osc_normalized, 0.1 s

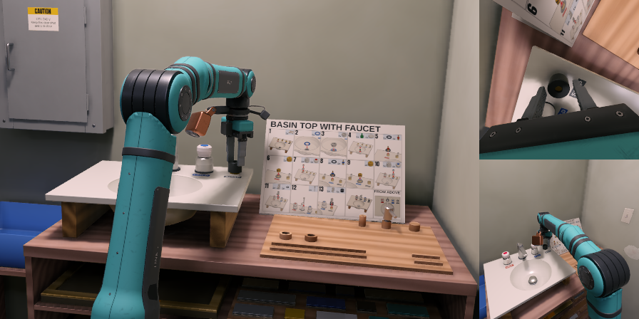R 761 -217 981, 0 1 -100, -87 -49 -1, 52. Base. Camera -841 -192 1328, 98 -2 -21, -2 -100 3

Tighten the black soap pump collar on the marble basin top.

[0.003, 0.005, 0.002, 0.002, -0.003, 0.150, 0.06, 0.000, 0.000, 0.000]
